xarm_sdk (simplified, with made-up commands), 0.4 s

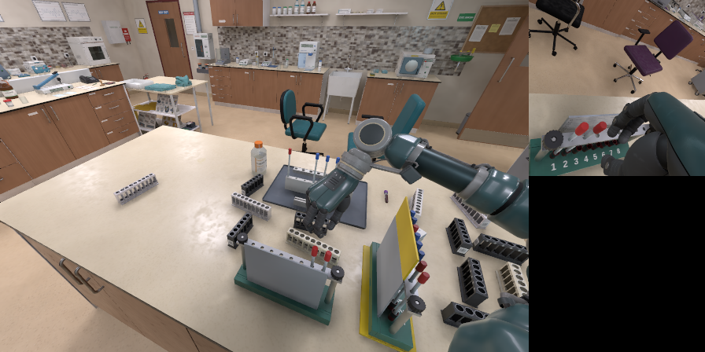R 352 -329 269, -4 3 -100, -1 100 3, 22, tips 16 30 124, 23 66 124, 4 67 124, -10 40 66, -21 39 59. Base. Head -29 35. Camera 129 -48 655, 71 -39 -58, -48 -88 0
arm.set_servo_cartesian([352.3, -328.9, 268.6, 178.4, -2.4, -179.5])
arm.set_gripper_position(193)
arm.move_thumb(15.5, 29.6, 123.8)
arm.move_index(22.6, 66.0, 124.4)
arm.move_middle(4.1, 66.8, 123.9)
arm.move_ring(-9.8, 40.2, 66.1)
arm.move_little(-21.2, 39.2, 59.3)
base.move(0.0, 0.0, 0.0)
head.move(-28.6, 35.5)

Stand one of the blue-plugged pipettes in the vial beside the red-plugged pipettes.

arm.set_servo_cartesian([392.3, -400.3, 270.0, 178.4, -1.7, -206.5])
arm.set_gripper_position(220)
arm.move_thumb(15.2, 27.0, 124.6)
arm.move_index(22.9, 66.4, 125.4)
arm.move_middle(5.2, 67.5, 125.1)
arm.move_ring(-9.9, 40.0, 66.2)
arm.move_little(-20.8, 39.1, 58.9)
head.move(-28.5, 35.4)
